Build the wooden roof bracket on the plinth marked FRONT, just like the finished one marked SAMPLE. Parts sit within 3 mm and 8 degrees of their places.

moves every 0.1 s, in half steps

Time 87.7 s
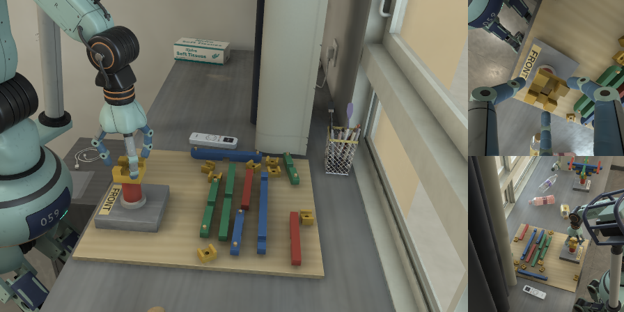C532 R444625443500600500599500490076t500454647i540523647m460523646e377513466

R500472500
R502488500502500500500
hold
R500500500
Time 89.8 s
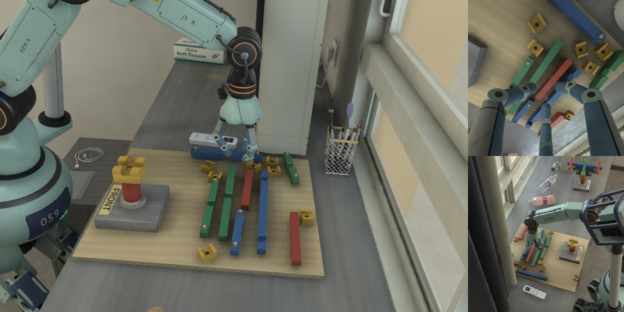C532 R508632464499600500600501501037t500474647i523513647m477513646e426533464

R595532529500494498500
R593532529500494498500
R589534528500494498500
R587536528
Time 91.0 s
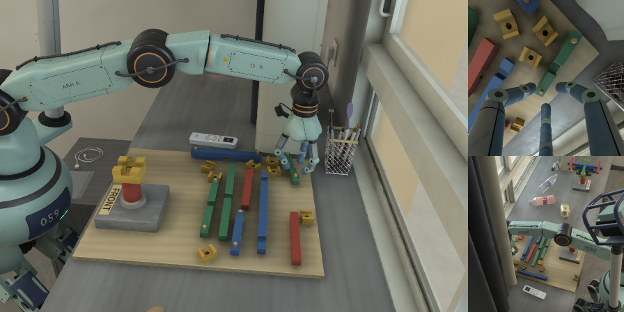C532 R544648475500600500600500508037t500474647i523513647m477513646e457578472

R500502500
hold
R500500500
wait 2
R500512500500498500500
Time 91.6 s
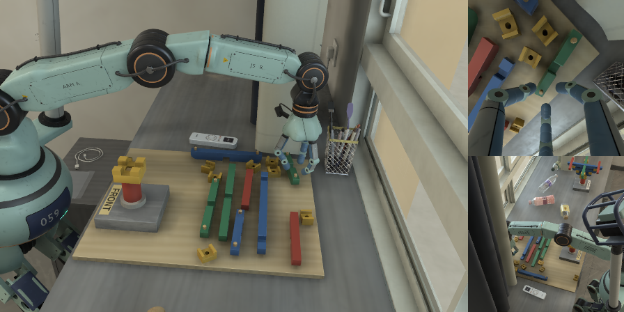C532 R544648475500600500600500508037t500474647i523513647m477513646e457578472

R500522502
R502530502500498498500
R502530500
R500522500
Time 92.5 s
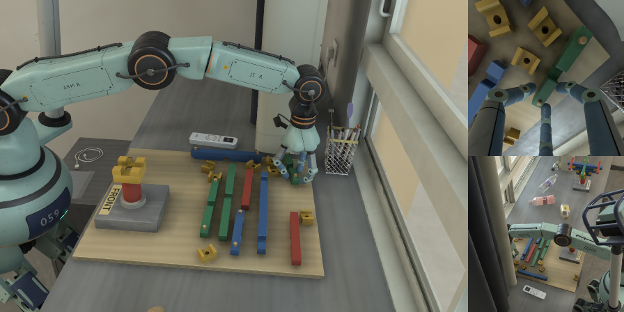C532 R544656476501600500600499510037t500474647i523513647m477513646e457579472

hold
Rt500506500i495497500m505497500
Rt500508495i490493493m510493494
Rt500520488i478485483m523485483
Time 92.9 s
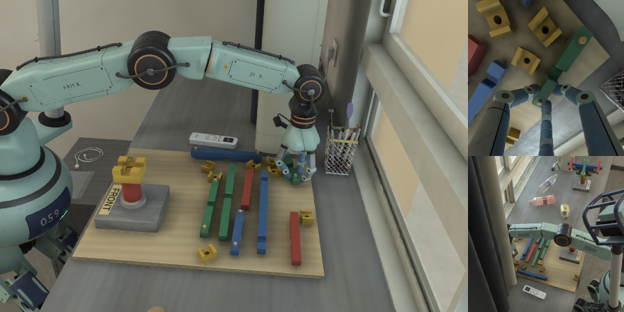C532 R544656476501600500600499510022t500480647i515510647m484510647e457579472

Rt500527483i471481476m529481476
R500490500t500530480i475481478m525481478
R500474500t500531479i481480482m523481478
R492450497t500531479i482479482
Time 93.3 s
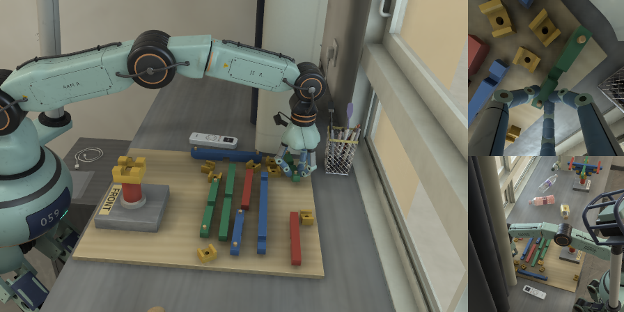C532 R544653476501600500600499510011t500482645i506509641m495510641e457578472

R477428491500500502500t500529481i477480477
R458418482500502502500
R437426473500504502500
R424438465502504502500
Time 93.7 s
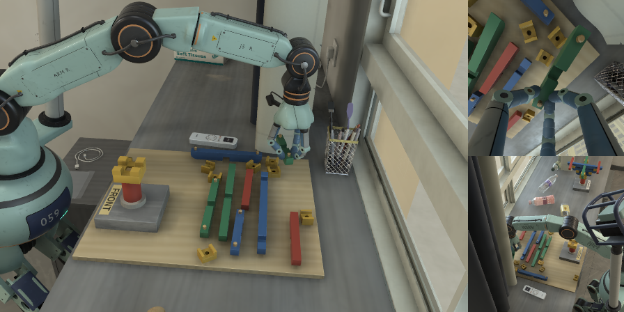C532 R535638472500600500600500508011t500482645i506510641m495510641e449560470

R416448462502504502500
R414458462502504502500
R410462462502504502500
R410466462499504504500
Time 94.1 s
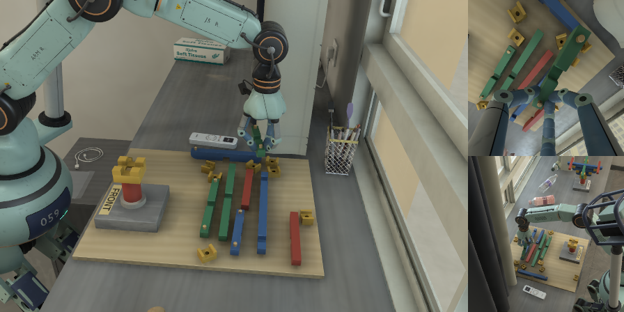C532 R516628464500600501600500505011t500482645i506510641m495510641e433539465

R411470460499504504500
R409472459501506504500
R407474459
R407476459502504502500
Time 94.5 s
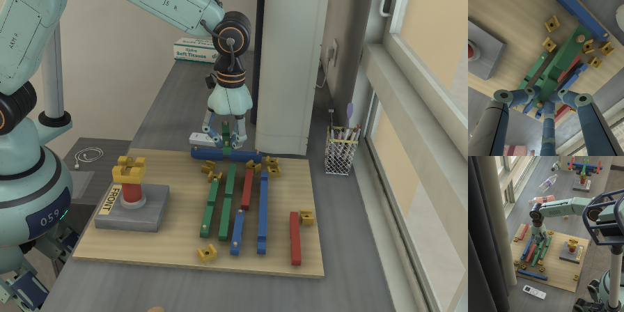C532 R497621455499600502600501502011t500482645i506510641m495510641e416527462

R407478459502506502500
R407480459501506504500
R409480459
R407482457499504504500
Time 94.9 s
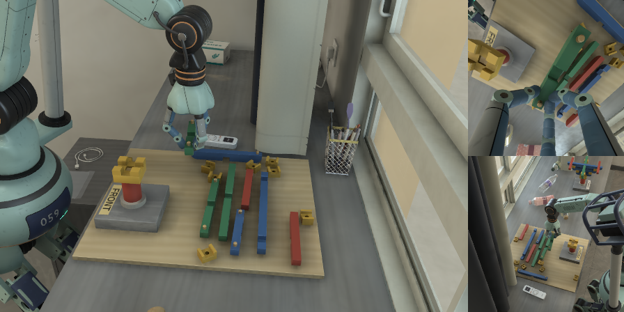C532 R476617446498600503600502499011t500482645i506510641m495510641e399519461

R405484457499506504500
R407486459
R414490462502504502500
R426496466502504502500
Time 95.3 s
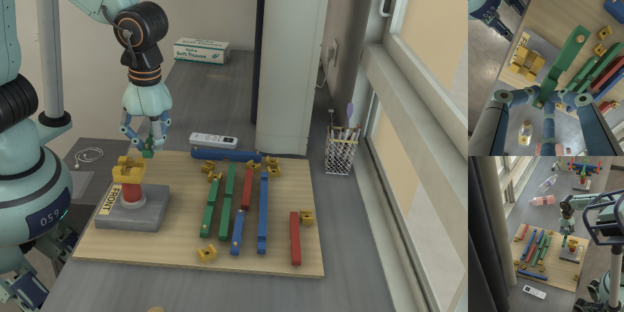C532 R456614438498600504600502495011t500482645i506510641m495510641e384514464

R437500471
R455504478499502504500
R472508486
R487510492500502502500
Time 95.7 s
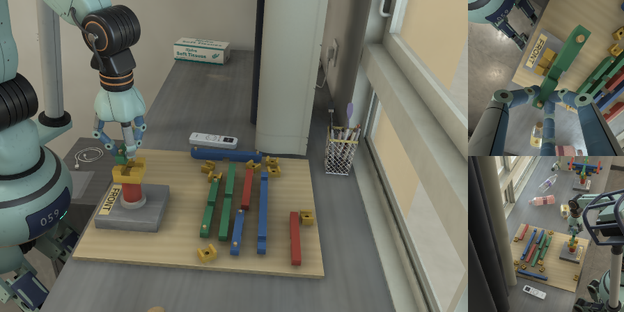C532 R445615433496600504600504493011t500482645i506510641m495510641e378513467

R494508497
R500504500
hold
hold
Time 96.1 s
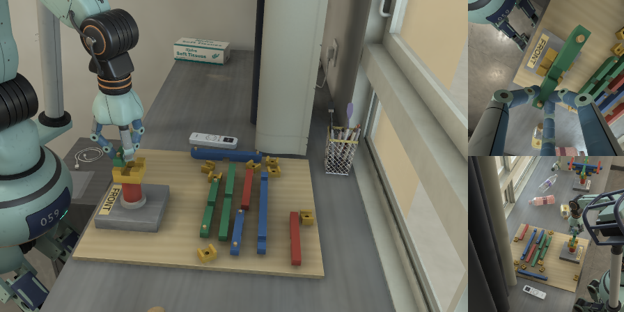C532 R445616433496600504600504493011t500482645i506510641m495510641e379513467

hold
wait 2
R500510498
R500522498502502498500
R500526498504504499500
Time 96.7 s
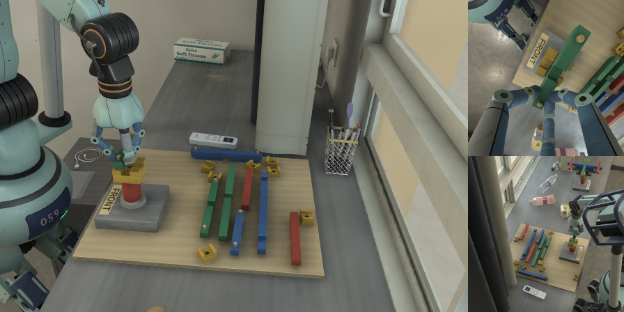C532 R445618432497600505600504492011t500482645i506510641m495510641e380513466

R500526498504504499500
R500522498
R500516500
R500514500
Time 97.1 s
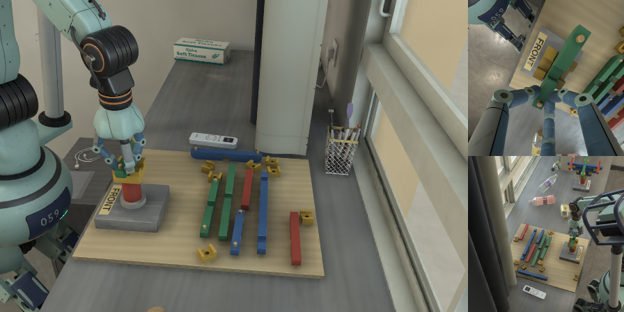C532 R445623432497600507599503490011t500482645i506510641m495510641e382514465

R500514500
R500512500
R500508500
hold
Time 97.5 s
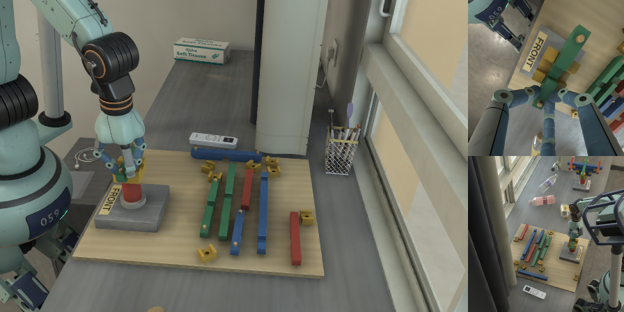C532 R445625432497600507599503491011t500482645i506510641m495510641e384514464

hold
hold
Rt500515492i487489490m512489490
R500498500t500499500i499500500m501500500
Rt500498500i502501500m498501500
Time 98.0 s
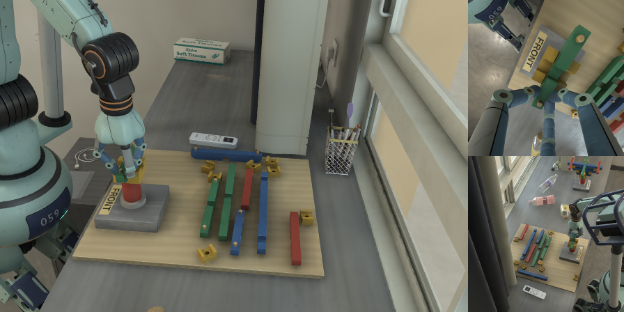C532 R445625432497600506599503491012t500481646i506509642m495510641e384514464

R500496500t500497500i504502500m497502500
R502496500t500495500i508503502m492503502
R502496500t500494500i511503503m489503503
R500494500t500496501i511502504m488502504
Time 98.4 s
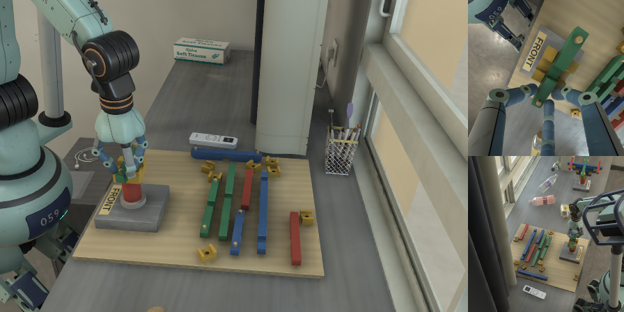C532 R445625432497600506599503491024t500475646i513512643m488513643e383514464

R500486500i509501503m491501503
R500468500m494500502
R500450500i503500501m496500501
R500424500
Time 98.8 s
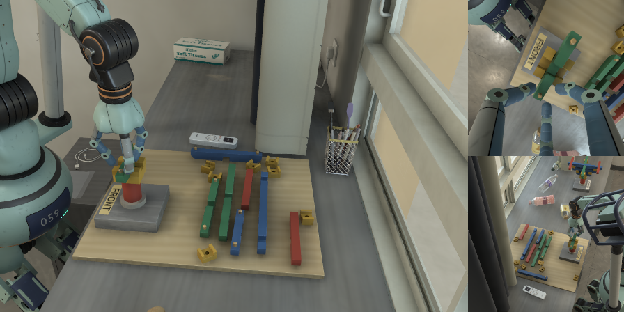C532 R445618432497600506600503491035t500473647i522513646m479513646e380513466

R504406499i501500500
R508400497
R517402494500500500500i501500500
R527422492
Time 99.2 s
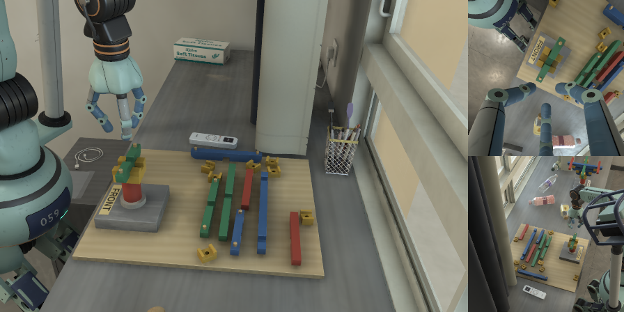C532 R447597431498600506600503490037t500473647i522513646m478513646e375513469

R538446487500500500500
R555478481498502500500
R565510479
R570538477498500500500
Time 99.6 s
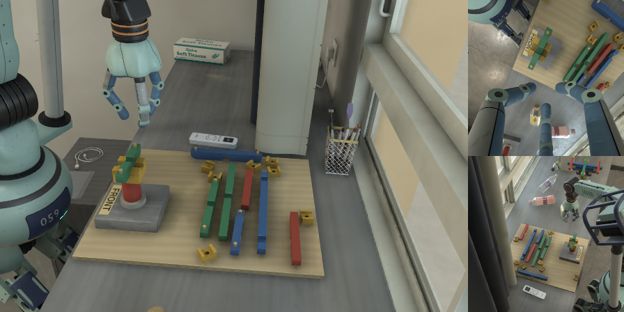C532 R458591428498600505599503490037t500473647i523513646m477513646e383514464

R572554476
R572568476498500498500
R570572477496500497500
R568576477
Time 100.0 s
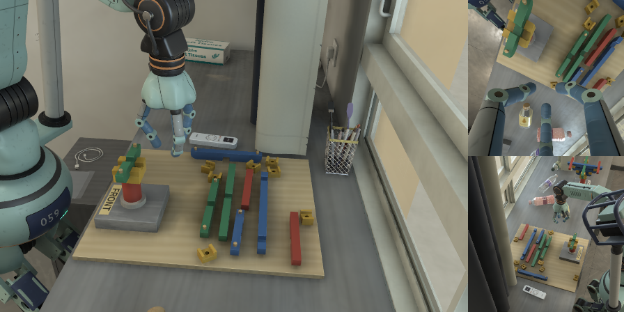C532 R473604423498600504599503490037t500473647i523513646m477513646e399519457

R566580477497502495500
R564580478
R561578480
R561582480498500498500
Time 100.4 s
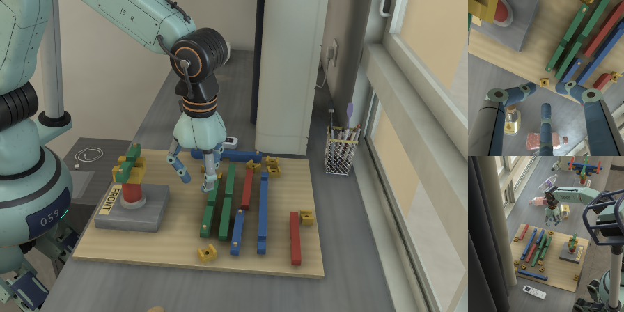C532 R487621418499600502599501489037t500473647i523513646m477513646e414528450

R559582480496500497500
R557580482
R553574483
R542564486498500498500
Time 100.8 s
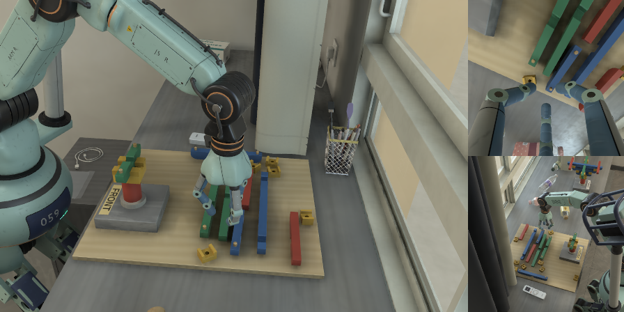C532 R499638414499600501599501489037t500473647i523513646m477513646e427539445

R532556488
R521540493498502498500
R513524496
R506514499
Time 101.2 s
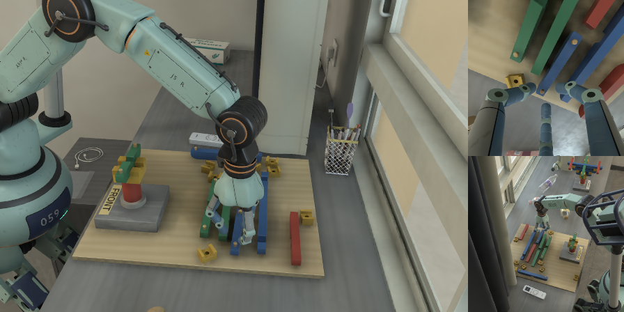C532 R505647412500600500599500488037t500473647i523513646m477513646e433545443

R502508498
hold
hold
hold
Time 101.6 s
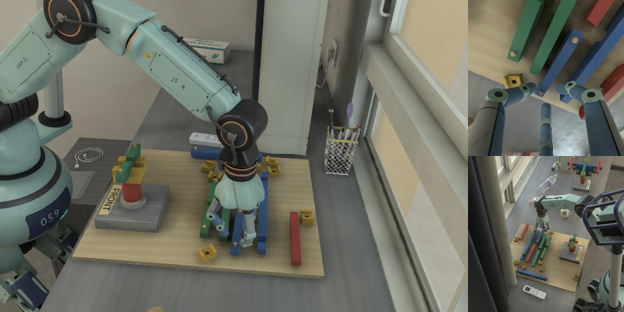C532 R505648412500600500599500488037t500473647i523513646m477513646e433546443

R502510500500498500500
R502522500
R502528500
R500530500
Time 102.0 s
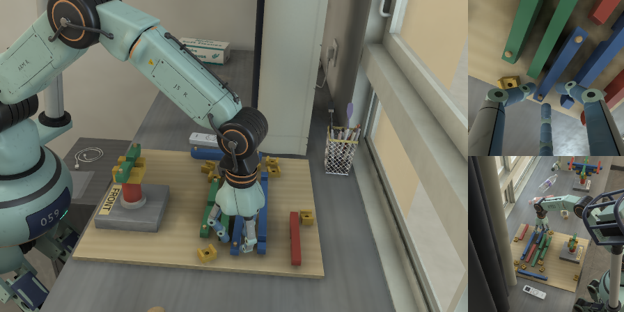C532 R505653412500600500599500489037t500473647i523513646m477513646e435548442

R500522500
R500514500
hold
hold
hold
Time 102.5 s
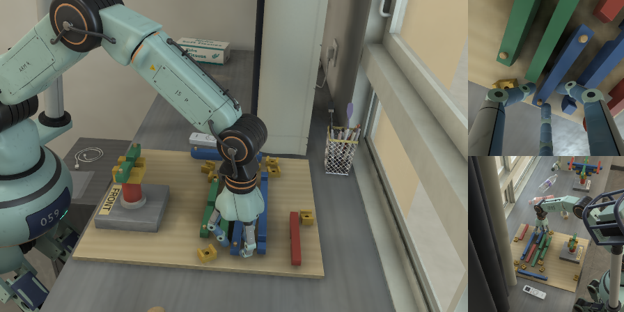C532 R505656412500600500599500489037t500473647i523513646m477513646e436549442

Rt500512500i490494500m509494500
hold
Rt500506500i495497500m505497500
Rt500508495i490494494m510494494
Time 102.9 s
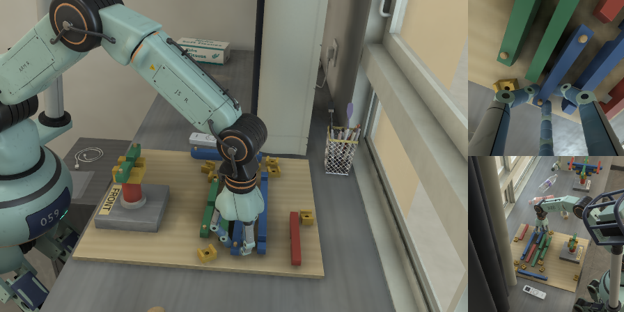C532 R505655412500600500599500489024t500480648i516511647m483511647e436549442

Rt500520487i477485483m523485483
Rt500528481i470481474m530481475
R500492500t500530480i475480477m525480478
R500476500t500533478i476480476m524480477
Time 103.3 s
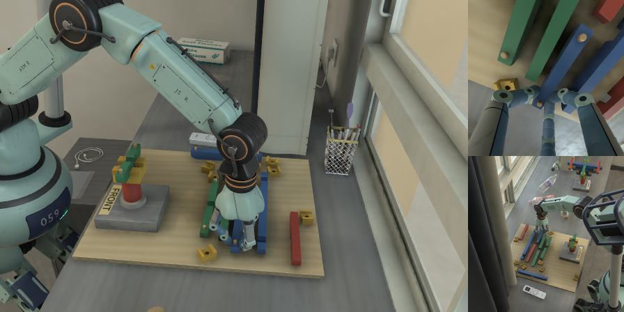C532 R505654412500600500599500489011t500481645i506509641m495509641e436549442

R496452501500496500500t500531481i476480477
R491428505500492500500
R482416512500484500500m523480478
R471420518500474502500
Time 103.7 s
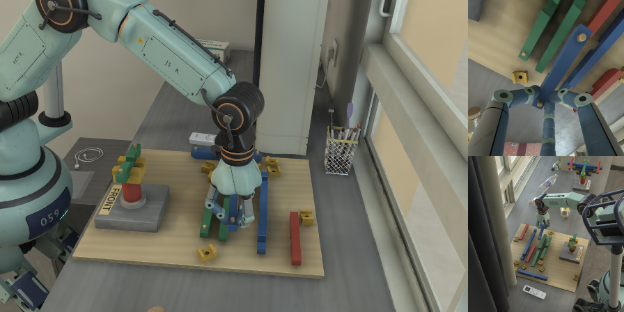C532 R502639414500600500600500498010t500482645i506509641m495510641e430542445

R463434523500468502500
R463444523502466502500
R462448525502464502500
R462454525502464502500
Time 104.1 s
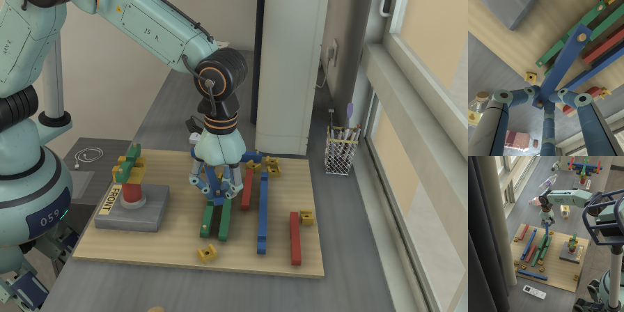C532 R494627419500600500597500524010t500482645i506509641m495510641e421532449

R463460523502466502500
R463462523500466502500
R463466523500464502500
R460466525502464502500
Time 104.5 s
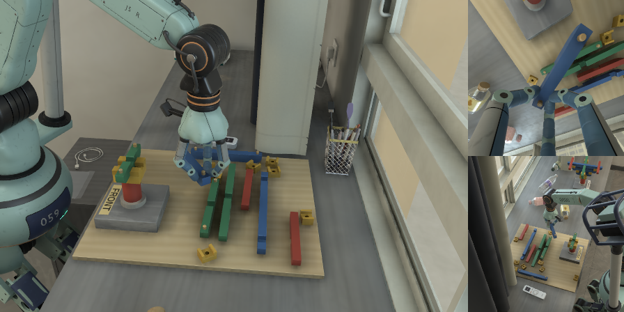C532 R486619424499600500587501549010t500482645i506509641m495510641e412526453

R461468523501466504500
R463470523499466504500
R462474525500464502500
R462476525500464502500
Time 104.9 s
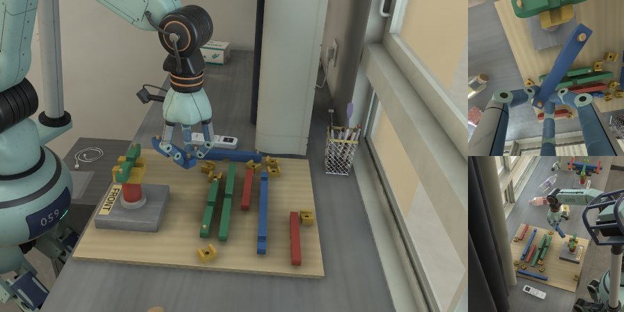C532 R477612429497600499571502570011t500482645i506510641m495510641e403521457

R463478523500466502500
R463480523502466502500
R463482523502466502500
R463486523500466502500
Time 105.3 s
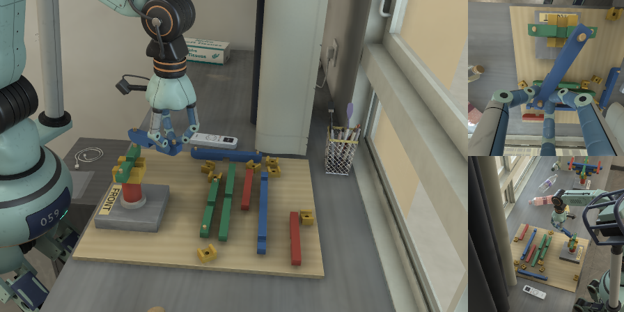C532 R469608434497600499551503586011t500482645i506510641m495510641e394517461

R460490525500466502500
R460494525500466502500
R463500523500466502500
R465508523500466502500
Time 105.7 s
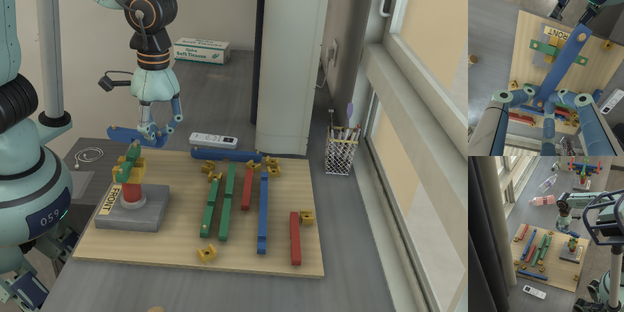C532 R461608440496600497527504596010t500482645i506510641m495510641e385515464

R467514522500468502500
R469520518500472502500
R478522513500480502500
R487520508500488502500
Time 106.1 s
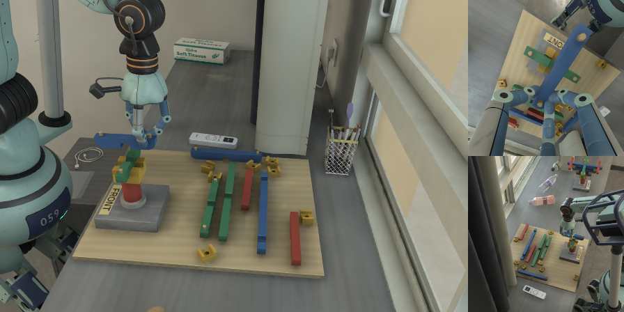C532 R455612443496600496509504600010t500482645i506510641m495510641e380514465

R495516503
R498512502
R500506500500500500500
hold
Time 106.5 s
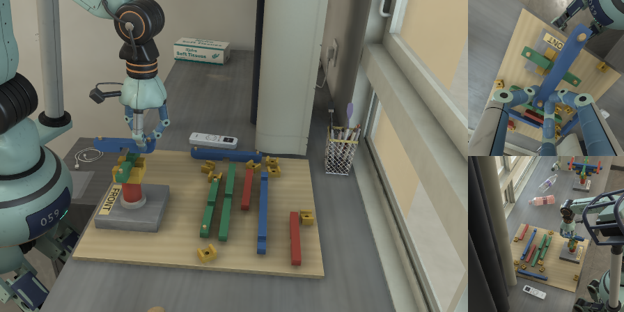C532 R454614443495600496507504600010t500482645i506510641m495510641e381514465

hold
hold
R502510498500502500500
R505522497502504502500
R505524497502504502500
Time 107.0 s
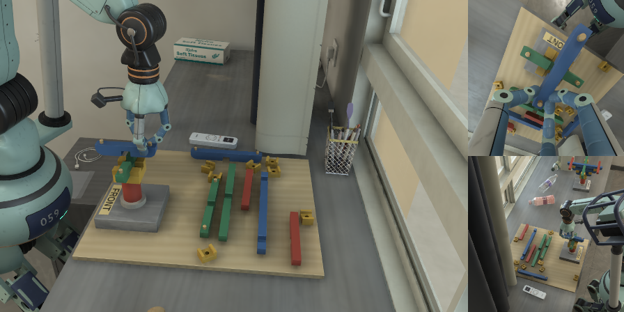C532 R455617443494600497509504600010t500482645i506510641m495510641e383514464

R502522498
R500518500500502500500
R500516500
R500518500
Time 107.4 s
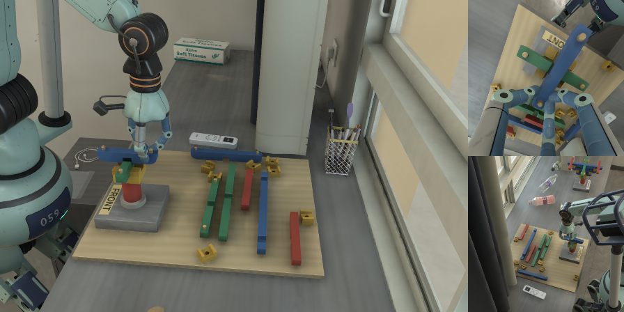C532 R455621443494600497510503599010t500482645i506510641m495510641e385515464

R500518500
R500518500
R500518500
R500516500
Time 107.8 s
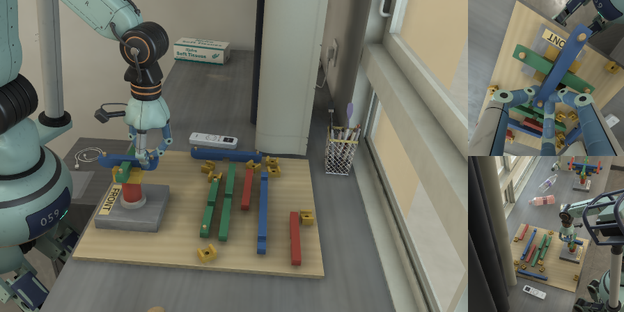C532 R455625443494600497510503599010t500482645i506510641m495510641e388515463

R500510500
hold
hold
Rt500516492i486489490m513489490
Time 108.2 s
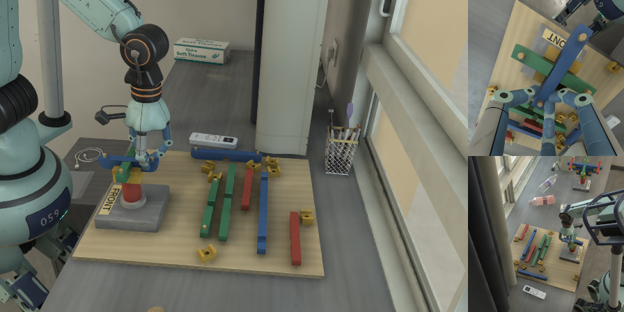C532 R455626443494600497510504599011t500482645i506510641m495510641e388515463

R500500502t500500499i499500500m501500500
Rt500498500i502501500m498501500
R500498502t500496500i503502500m497502500
Rt500495500i508503501m492503501
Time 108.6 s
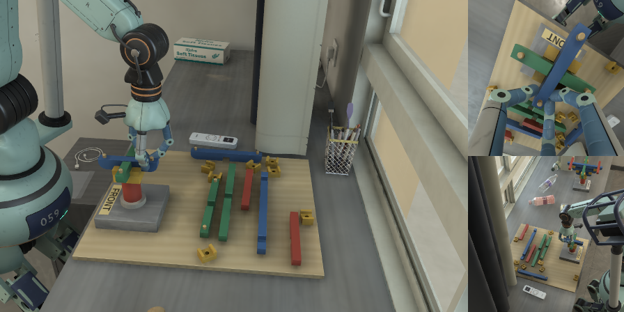C532 R455625443494600497510504599017t500478645i508511642m493511641e388515463

R500496502t500493501i511503503m489503503
R500492502t500496501i511502504m488501504
R500486500t500499501i509501503m490500504
R500470500
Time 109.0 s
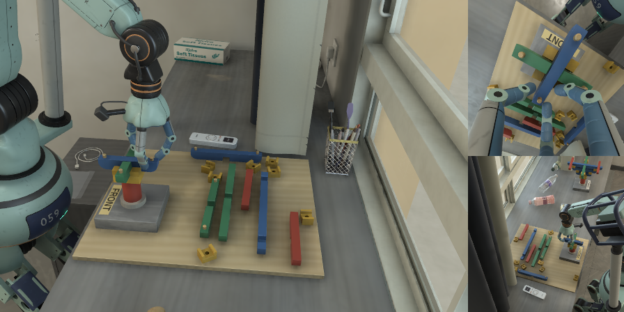C532 R455623443494600497510503599034t500473646i520513646m480513646e387515463

R502454502i503500501
R510454515500502500500m498501500
R520468529500506500500i501500500
R534494547500512498500i501500500
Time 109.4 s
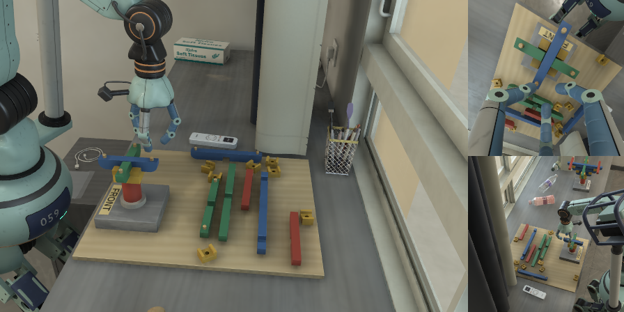C532 R458615448495600497513504599036t500474647i522513646m478513646e384514464

R542520560502514498500
R547538567502514498500
R547548567503514496500
R547556569503516496500
